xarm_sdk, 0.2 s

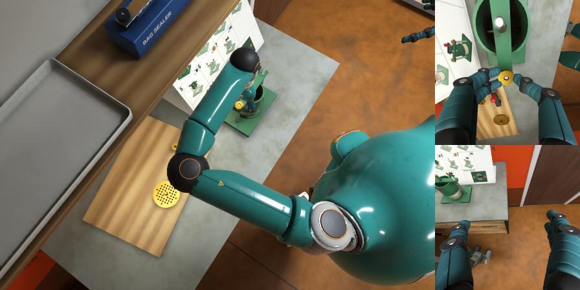R 320 -374 313, 66 25 -71, 35 -94 0, 126, tips 0 -75 146, 12 74 147, -12 74 147. L 460 146 161, -2 1 -100, -97 -23 2, 18, tips 0 18 145, 12 -19 147, -12 -16 146. Base. Camera 159 435 1048, 25 -17 -95, -58 -81 -1
right.set_servo_cartesian([319.5, -374.0, 312.9, -179.7, -45.1, 20.0])
right.set_gripper_position(850)
right.move_thumb(0.0, -74.9, 145.6)
right.move_index(11.5, 73.7, 146.7)
right.move_middle(-11.5, 73.7, 146.7)
left.set_servo_cartesian([460.2, 146.4, 161.2, 179.1, 0.8, -76.7])
left.set_gripper_position(122)
left.move_thumb(0.0, 17.6, 145.1)
left.move_index(11.5, -19.0, 146.6)
left.move_middle(-11.5, -16.2, 145.7)
base.move(0.0, 0.0, 0.0)

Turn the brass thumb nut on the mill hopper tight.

right.set_servo_cartesian([319.4, -375.0, 312.4, -179.6, -45.1, 19.9])
right.move_index(11.5, 73.6, 146.8)
right.move_middle(-11.5, 73.6, 146.8)
left.set_servo_cartesian([460.5, 144.9, 161.2, 179.3, 0.1, -107.2])
left.set_gripper_position(24)
left.move_thumb(0.0, 9.2, 142.0)
left.move_index(11.5, -10.1, 143.5)
left.move_middle(-11.5, -11.2, 143.7)
